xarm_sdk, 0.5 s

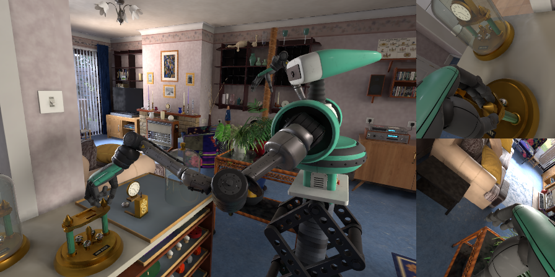R 379 -426 1323, -1 -1 -100, 100 -1 -1, 96, tips 15 -12 123, 21 106 124, 4 106 125, -13 107 122, -28 104 102. L 553 546 961, 0 0 -100, -59 -80 0, 15, tips 17 -31 124, 24 -61 125, 6 -61 124, -10 -40 63, -21 -39 57. Base. Camera -65 957 1332, 49 -84 -22, -86 -51 4
right.set_servo_cartesian([379.1, -426.0, 1322.5, -179.7, 0.6, 89.3])
right.set_gripper_position(850)
right.move_thumb(15.0, -12.1, 123.1)
right.move_index(21.1, 105.7, 124.2)
right.move_middle(4.0, 106.3, 125.3)
right.move_ring(-12.5, 106.7, 121.6)
right.move_little(-28.1, 104.4, 102.2)
left.set_servo_cartesian([553.2, 546.0, 960.6, -179.9, 0.1, -36.4])
left.set_gripper_position(133)
left.move_thumb(17.0, -31.3, 124.0)
left.move_index(23.7, -61.1, 125.2)
left.move_middle(5.9, -61.5, 124.3)
left.move_ring(-10.2, -39.8, 63.4)
left.move_little(-21.1, -38.9, 57.0)
base.move(0.0, 0.0, 0.0)

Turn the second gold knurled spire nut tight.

right.set_servo_cartesian([379.8, -426.3, 1322.4, -179.7, 0.6, 89.3])
right.move_thumb(14.9, -12.0, 123.1)
left.set_servo_cartesian([553.4, 546.6, 962.1, -180.0, 0.0, -98.5])
left.set_gripper_position(0)
left.move_thumb(15.2, -45.6, 119.9)
left.move_index(22.5, -53.8, 122.6)
left.move_middle(5.6, -56.4, 122.1)
left.move_ring(-10.2, -39.8, 59.8)
left.move_little(-20.8, -39.8, 52.8)
base.move(0.1, -0.1, 0.0)
